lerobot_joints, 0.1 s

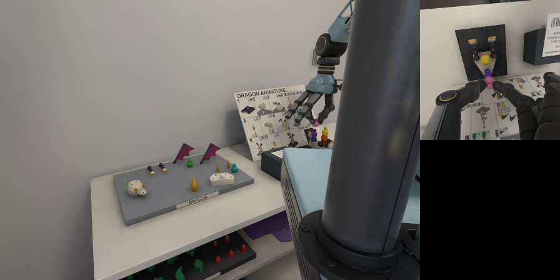R joints 24 42 34 98 -21 50 -100, 738 29 160, -5 9 -99, -46 88 10, 13, tips 0 -21 176, 30 114 166, 0 15 178, -30 114 165. Torso joints 516. Camera -233 291 409, 93 17 -34, 17 -98 -4
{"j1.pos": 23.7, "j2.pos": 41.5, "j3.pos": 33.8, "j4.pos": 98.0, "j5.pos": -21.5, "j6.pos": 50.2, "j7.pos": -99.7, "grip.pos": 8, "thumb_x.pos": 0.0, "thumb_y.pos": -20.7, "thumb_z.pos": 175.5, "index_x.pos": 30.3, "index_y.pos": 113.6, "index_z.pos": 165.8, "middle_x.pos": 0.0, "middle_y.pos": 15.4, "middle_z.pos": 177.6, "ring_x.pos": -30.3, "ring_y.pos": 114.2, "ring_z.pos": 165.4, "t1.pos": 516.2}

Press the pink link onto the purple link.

{"j1.pos": 23.5, "j2.pos": 41.9, "j3.pos": 33.6, "j4.pos": 98.0, "j5.pos": -21.7, "j6.pos": 49.8, "j7.pos": -99.5, "grip.pos": 0, "thumb_x.pos": 0.0, "thumb_y.pos": -16.1, "thumb_z.pos": 173.6, "index_x.pos": 30.3, "index_y.pos": 114.3, "index_z.pos": 165.2, "middle_x.pos": 0.0, "middle_y.pos": 10.4, "middle_z.pos": 175.5, "ring_x.pos": -30.3, "ring_y.pos": 114.1, "ring_z.pos": 165.5, "t1.pos": 516.1}
